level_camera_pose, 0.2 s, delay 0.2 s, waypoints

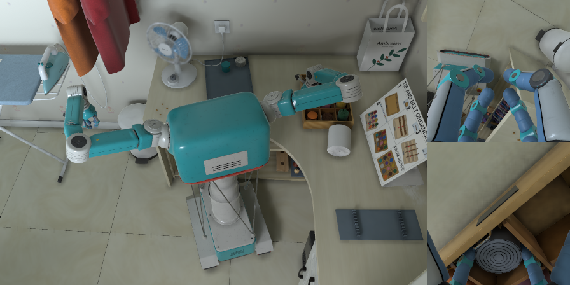R 378 1572 1377, -8 99 8, 100 9 -3, 126, tips 0 -105 99, 104 0 100, 0 45 124, -45 0 124. L -678 1423 1157, 0 100 -1, -92 0 39, 20, tips 0 17 123, 17 0 123, 0 -17 123, -17 0 123. Base. Camera 1621, -6 81 58, 100 7 0
R595893594492599508600509497126t500500500i500500500m500500500r500500500 L331856539500600499408500539020t500500500i500500500m500500500r500500500 B500500500

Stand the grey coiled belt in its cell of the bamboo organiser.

R595895594492599508600509497126i501500499m500504500r496500500 L330856539500600499408500539020t500499499r501500500 B499500501
